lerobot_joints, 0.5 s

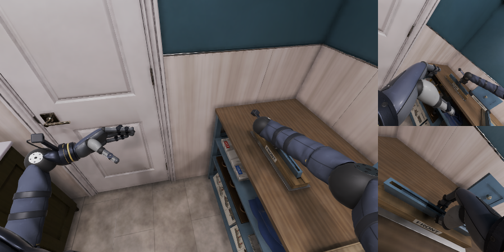R joints 72 10 -94 42 32 -83 109, 720 -239 81, 12 -20 -97, 43 -87 23, 14, tips 15 31 124, 24 59 126, 6 60 125, -10 43 56, -22 42 51. L joints -14 26 38 111 108 -72 14, 410 324 258, 13 -97 -19, -99 -11 -12, 96, tips 15 12 123, 21 -106 124, 4 -106 125, -13 -107 122, -28 -104 102. Torso joints 800. Base. Head 16 43. Camera 130 23 667, 70 20 -68, 28 -96 0
{"right_j1.pos": 71.6, "right_j2.pos": 10.1, "right_j3.pos": -94.0, "right_j4.pos": 42.1, "right_j5.pos": 32.2, "right_j6.pos": -82.9, "right_j7.pos": 109.4, "right_grip.pos": 14, "right_thumb_x.pos": 15.1, "right_thumb_y.pos": 31.0, "right_thumb_z.pos": 124.4, "right_index_x.pos": 23.5, "right_index_y.pos": 59.3, "right_index_z.pos": 126.0, "right_middle_x.pos": 6.3, "right_middle_y.pos": 59.9, "right_middle_z.pos": 125.3, "right_ring_x.pos": -9.9, "right_ring_y.pos": 43.5, "right_ring_z.pos": 55.7, "right_little_x.pos": -21.8, "right_little_y.pos": 41.9, "right_little_z.pos": 50.7, "left_j1.pos": -13.7, "left_j2.pos": 26.2, "left_j3.pos": 38.1, "left_j4.pos": 111.4, "left_j5.pos": 108.2, "left_j6.pos": -71.8, "left_j7.pos": 13.8, "left_grip.pos": 100, "left_thumb_x.pos": 15.0, "left_thumb_y.pos": 12.0, "left_thumb_z.pos": 123.1, "left_index_x.pos": 21.1, "left_index_y.pos": -105.7, "left_index_z.pos": 124.2, "left_middle_x.pos": 4.0, "left_middle_y.pos": -106.2, "left_middle_z.pos": 125.3, "left_ring_x.pos": -12.6, "left_ring_y.pos": -106.9, "left_ring_z.pos": 121.5, "left_little_x.pos": -28.2, "left_little_y.pos": -104.4, "left_little_z.pos": 102.2, "t1.pos": 799.9, "forward.pos": 0.0, "left.pos": 0.0, "turn_left.pos": 0.0, "pan.pos": 16.1, "tilt.pos": 43.1}

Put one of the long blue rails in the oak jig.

{"right_j1.pos": 71.8, "right_j2.pos": 14.3, "right_j3.pos": -87.1, "right_j4.pos": 41.9, "right_j5.pos": 40.1, "right_j6.pos": -77.9, "right_j7.pos": 101.9, "right_grip.pos": 0, "right_thumb_x.pos": 17.8, "right_thumb_y.pos": 51.9, "right_thumb_z.pos": 117.4, "right_index_x.pos": 21.3, "right_index_y.pos": 46.5, "right_index_z.pos": 121.1, "right_middle_x.pos": 5.8, "right_middle_y.pos": 51.8, "right_middle_z.pos": 121.9, "right_ring_x.pos": -10.0, "right_ring_y.pos": 43.7, "right_ring_z.pos": 55.5, "right_little_x.pos": -21.3, "right_little_y.pos": 41.5, "right_little_z.pos": 51.1, "left_j1.pos": -13.8, "left_j2.pos": 26.2, "left_j3.pos": 38.2, "left_j4.pos": 111.4, "left_j5.pos": 108.2, "left_j6.pos": -71.9, "left_j7.pos": 13.7, "left_grip.pos": 100, "left_thumb_x.pos": 15.0, "left_thumb_y.pos": 12.0, "left_thumb_z.pos": 123.1, "left_index_x.pos": 21.1, "left_index_y.pos": -105.7, "left_index_z.pos": 124.2, "left_middle_x.pos": 4.0, "left_middle_y.pos": -106.2, "left_middle_z.pos": 125.3, "left_ring_x.pos": -12.6, "left_ring_y.pos": -106.9, "left_ring_z.pos": 121.5, "left_little_x.pos": -28.2, "left_little_y.pos": -104.4, "left_little_z.pos": 102.2, "t1.pos": 799.9, "forward.pos": 0.0, "left.pos": 0.0, "turn_left.pos": 0.0, "pan.pos": 16.1, "tilt.pos": 43.1}
